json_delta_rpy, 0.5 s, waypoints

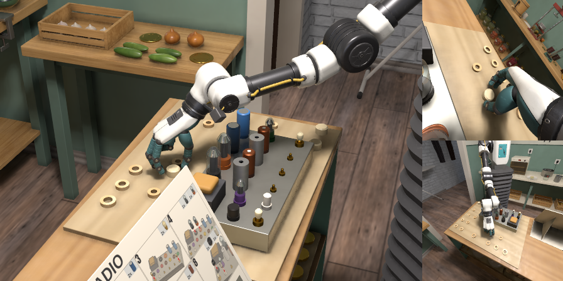R 649 -310 38, 0 1 -100, 99 -15 0, 41, tips 15 19 125, 24 74 126, 6 75 126, -10 40 66, -21 40 59. Base. Camera 1064 848 882, -34 -77 -53, -91 41 0

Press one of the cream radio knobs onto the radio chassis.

{"arm": {"position": {"x": -0.3, "y": -0.3, "z": -9.4}, "rotation": {"roll": -0.1, "pitch": 0.5, "yaw": 0.5}, "grip": 0.12, "thumb": {"thumb_x": 0.1, "thumb_y": 10.9, "thumb_z": 0.0}, "index": {"index_x": 0.1, "index_y": -9.7, "index_z": -0.4}, "middle": {"middle_x": 0.6, "middle_y": -9.6, "middle_z": -0.4}, "ring": {"ring_x": -0.1, "ring_y": -0.2, "ring_z": -0.7}, "little": {"little_x": -0.6, "little_y": 0.1, "little_z": -0.6}}, "base": {"forward": -0.1, "left": -0.2, "turn_left": 0.0}}
